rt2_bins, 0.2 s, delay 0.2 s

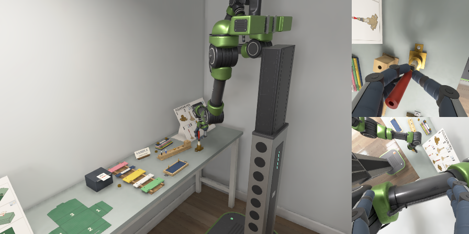R 246 -234 1629, 10 8 -99, 89 -45 5, 126, tips 0 -75 146, 12 74 147, -12 74 147. L 424 -68 920, 25 1 -97, -97 -3 -25, 2, tips 0 10 145, 12 -9 147, -12 -9 146. Base. Camera -557 1335 1723, 61 -71 -35, -76 -65 -3

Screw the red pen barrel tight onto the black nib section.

0 128 128 128 128 128 128 0 128 128 128 128 128 128 128 128 128 129 129 128 128 128 47 255 128 128 128 128 128 128 128 128 128 128 128 128
